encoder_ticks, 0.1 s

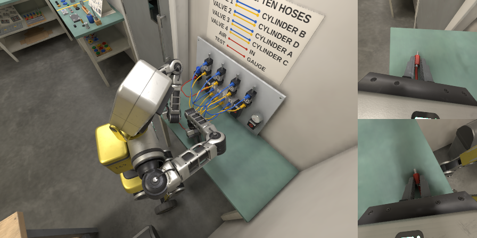R joints 83 -11 -117 81 88 -100 2, 338 -13 17, 2 -60 -80, -100 -4 1, 15. L joints 91 25 -146 127 70 -97 19, 250 311 18, 3 79 -61, 100 -4 0, 15. Torso joints 405. Base. Camera 110 -379 986, 16 51 -84, 93 -37 -5
2989,1923,718,2971,3051,905,2072,15,3086,2327,388,3494,2843,943,2266,15,405,0,0,2048

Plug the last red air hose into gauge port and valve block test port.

2989,1923,718,2971,3050,905,2072,0,3087,2328,387,3493,2843,944,2264,27,405,0,0,2048
